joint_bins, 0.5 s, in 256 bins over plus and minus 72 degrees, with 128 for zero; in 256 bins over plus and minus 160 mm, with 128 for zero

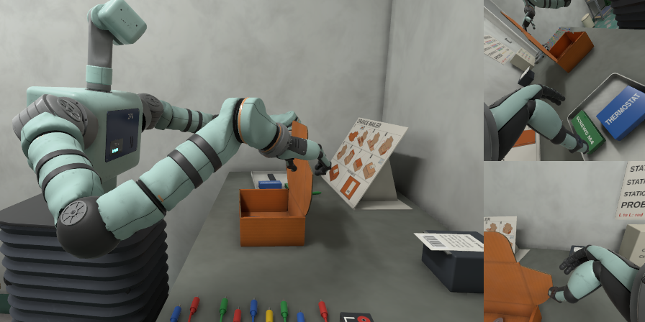R joints 47 49 -12 102 86 -77 81, 592 -182 215, 11 73 -68, 99 -12 3, 35, tips 13 15 104, 17 63 105, 3 63 105. L joints 61 57 -33 53 137 -106 -43, 578 360 81, 0 -2 -100, -19 98 -2, 79, tips 13 6 104, 18 -85 105, 4 -86 105. Torso joints 236. Base. Camera 537 -852 368, -11 97 -20, 99 12 0

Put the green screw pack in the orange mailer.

128 128 128 128 128 128 128 114 128 128 128 128 128 128 128 128 128 129 127 128 124 128 127 126 251 128 128 128 128 128 128 128 128 128 128 128 128 128
